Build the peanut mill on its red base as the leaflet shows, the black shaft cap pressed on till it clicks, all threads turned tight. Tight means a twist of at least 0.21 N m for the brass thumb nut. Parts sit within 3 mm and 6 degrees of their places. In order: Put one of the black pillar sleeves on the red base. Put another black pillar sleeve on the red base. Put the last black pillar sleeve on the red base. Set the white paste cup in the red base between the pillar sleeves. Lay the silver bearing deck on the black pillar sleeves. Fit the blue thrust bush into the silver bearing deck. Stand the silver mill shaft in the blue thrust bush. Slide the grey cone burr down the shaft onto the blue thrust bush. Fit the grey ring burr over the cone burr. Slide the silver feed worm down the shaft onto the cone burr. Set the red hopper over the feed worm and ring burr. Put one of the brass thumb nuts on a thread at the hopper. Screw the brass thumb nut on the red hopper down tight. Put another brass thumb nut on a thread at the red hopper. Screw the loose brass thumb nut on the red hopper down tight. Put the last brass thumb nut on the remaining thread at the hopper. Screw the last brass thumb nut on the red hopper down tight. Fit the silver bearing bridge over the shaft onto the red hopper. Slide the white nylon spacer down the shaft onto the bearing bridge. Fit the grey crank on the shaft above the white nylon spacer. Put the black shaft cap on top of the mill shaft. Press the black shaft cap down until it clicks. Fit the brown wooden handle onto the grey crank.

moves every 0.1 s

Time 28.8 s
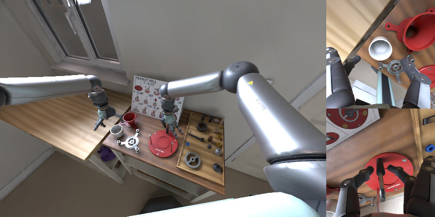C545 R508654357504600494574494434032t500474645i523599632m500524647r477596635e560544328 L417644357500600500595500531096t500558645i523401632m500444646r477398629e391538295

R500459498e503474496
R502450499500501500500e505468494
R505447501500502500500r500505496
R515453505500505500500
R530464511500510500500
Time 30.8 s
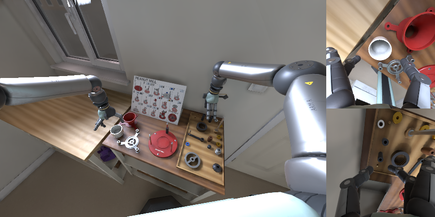C545 R578641387501600500498500400034t500474645i523599632m500525647r477603629e595541319 L417644357500600500595500531096t500558645i523401632m500444646r477398629e390538295

R500517499e496515504
R499508499
R499503498
hold
R500500498
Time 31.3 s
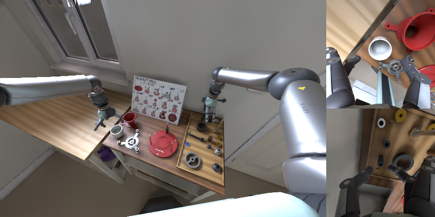C545 R578646387501600500497500400034t500473645i523599632m500525647r477603629e595545319 L417645357500600500595500531096t500558645i523401632m500444646r477398629e390538295

hold
hold
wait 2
R499498498
R498498498
hold
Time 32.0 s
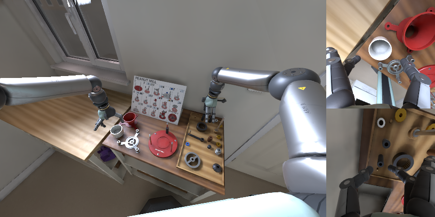C545 R578647387501600500497500400034t500473645i523599632m500525647r477603629e596545319 L417645357500600500595500531096t500558645i523401632m500444646r477398629e390538295

R499499498
hold
hold
R500505498
R499512498
R499520498
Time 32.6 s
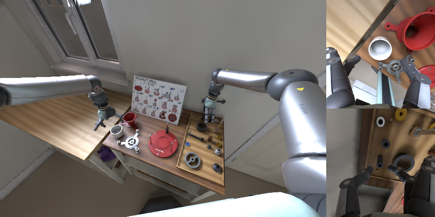C545 R578649387501600500497500400034t500473645i523599632m500525647r477603629e595547320 L417645357500600500595500531096t500558645i523401632m500444646r477398629e390538295

R499523499
R500518499
R500510499
R500504498
hold
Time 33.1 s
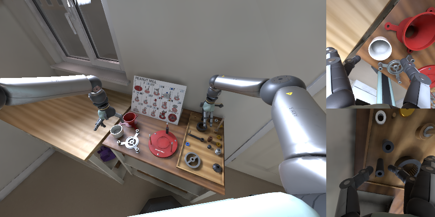C545 R577658387501600500497500400034t500473645i523599632m500525647r477603629e593552320 L417645357500600500595500531096t500558645i523401632m500444646r477398629e390538295

R500499498
Rt500503500i500504497m500496500
Rt500506500m500493500
Rt500510500m500489500
Rm500492500
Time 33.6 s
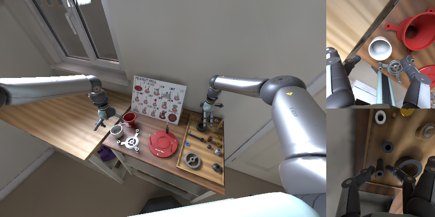C545 R577658387501600500497500400021t500479645i523602629m500518647r477603629e594552320 L417645357500600500595500531096t500558645i523401632m500444646r477398629e390538295

Rt500504499i500499500m500494498r500498501
Rt500500501i500500499m500498500r500500501
Rt500503499i500499500m500494498
Rt500508498i500498502m500488496r500498502
Rt500513495i500497503m500481492r500494505
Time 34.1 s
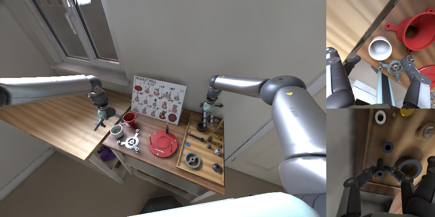C545 R577658387501600500497500400014t500482645i523601630m500514646r477601630e594552320 L417645357500600500595500531096t500558645i523401632m500444646r477398629e390538295

Rt500513495i500495504
Rt500513495i500494505m500481492r500494505
Ri500494505r500494505
Ri500493505r500493505
Ri500493504r500493504
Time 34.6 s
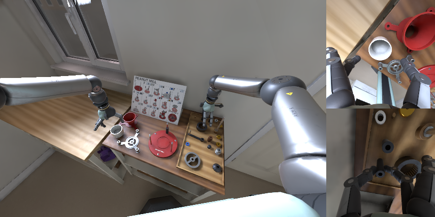C545 R577658387501600500497500400013t500483644i523592637m500514646r477592638e594552320 L417645357500600500595500531096t500558645i523401632m500444646r477398629e390538295

Ri500493504r500493504
R500495499i500493504r500493504
R500489499i500494503r500493504
R498482497i500494503r500493504
R494476493500501501500i500495503r500493503
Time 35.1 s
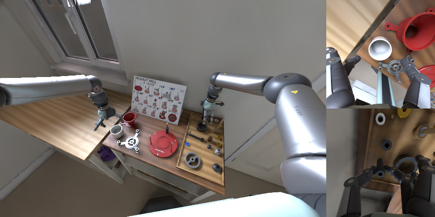C545 R577653386501600500497500400013t500483644i523583642m500514646r477582643e595550320 L417645357500600500595500531096t500558645i523401632m500444646r477398629e390538295

R486474486500503501500
R476475476499506500500i500497502
R469477470499508500500i500496502
R465480467499509500500e506489495
R464483465499509500500e503491497
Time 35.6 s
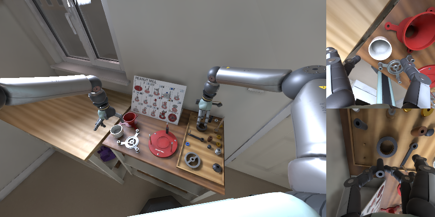C545 R562640372501600500484500401013t500483644i523578645m500514646r477578645e601542316 L417644357500600500595500531096t500558645i523401632m500444646r477398629e390538295

R465484465499510501500e501492498
R464484466499510501500e498493500
R464484466499509500500e493487502
R464484465499509501500e490486503
R464484465499509501500e488484503
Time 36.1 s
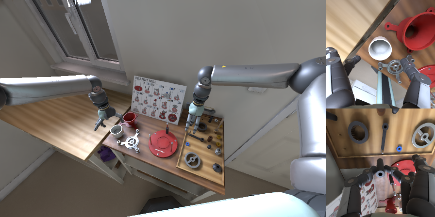C545 R543632354500600500467500406013t500483644i523578645m500514646r477578645e601536315 L417645357500600500595500531096t500558645i523401632m500444646r477398629e390538295

R464484465499509501500e484483504
R465484466499509500500e484485505
R466484466498509500500e483491507
R465484466498509501500e479486506
R466485466499509501500e476481504
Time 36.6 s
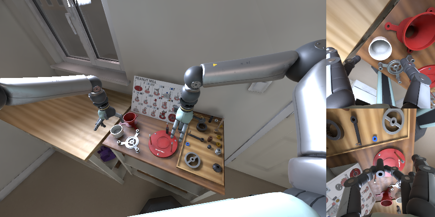C545 R524624336500600499451499413013t500483644i523578645m500514646r477578645e592527317 L417645357500600500595500531096t500558645i523401632m500444646r477398629e391538295

R467485466499509500500e475485505
R468489469499509500500e476493507
R474497474499507501500e478499507
R483504482499505501500
R493507492
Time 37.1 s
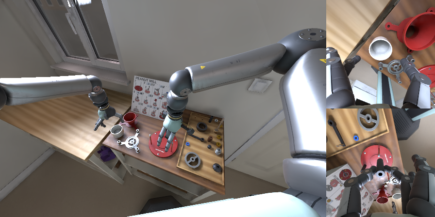C545 R511622324499600498441498420013t500483644i523578645m500514646r477578645e581523320 L417645357500600500595500531096t500558645i523401632m500444646r477398629e391538296

R499507498
hold
hold
R501499498
hold
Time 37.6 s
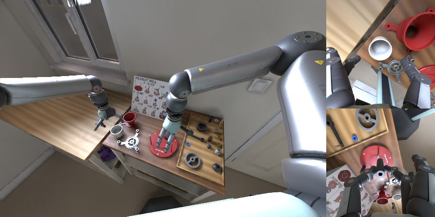C545 R510623323499600498441498420013t500483644i523578645m500514646r477578645e580525321 L417645357500600500595500531096t500558645i523401632m500444646r477398629e391538295

hold
hold
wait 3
R504502499501500500500
R508504498
R507506498
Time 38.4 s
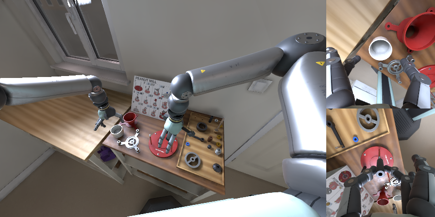C545 R512625323499600499441499420013t500483644i523578645m500514646r477578645e582525320 L417645357500600500595500531096t500558645i523401632m500444646r477398629e391538295

R504507499
R502507499
R501506499
R500506499
R500505499
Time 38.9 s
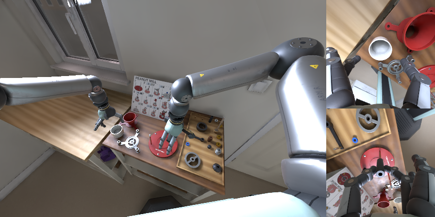C545 R513629323499600499441498419013t500483644i523578645m500514646r477578645e582528321 L417645357500600500595500531096t500558645i523401632m500444646r477398629e391538295

hold
R501500499
hold
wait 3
R501500499
hold
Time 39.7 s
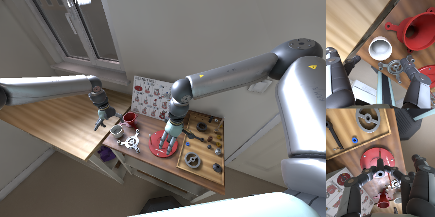C545 R513629323499600499441498420013t500483644i523578645m500514646r477578645e582528321 L417645357500600500595500531096t500558645i523401632m500444646r477398629e391538295

hold
hold
R501506499
R501513499
R501520499
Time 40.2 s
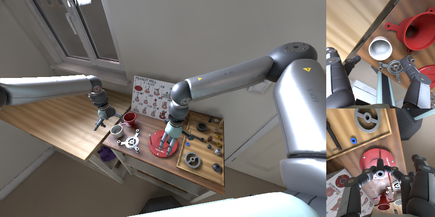C545 R513633323499600499441498420013t500483644i523578645m500514646r477578645e581530322 L417645357500600500595500531096t500558645i523401632m500444646r477398629e391538296

R501525499
R501528499
R501528499501500500500e493516505
R502528499e492514504
R501527499e493517504
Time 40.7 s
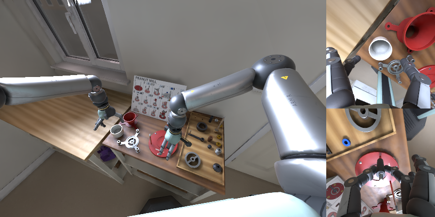C545 R513648323499600499441499419013t500483644i523578645m500514647r477578645e578538325 L417644357500600500595500531096t500558645i523401632m500444646r477398629e391538295

R501524500
R502520499
R502514499
R501508499
R501504499
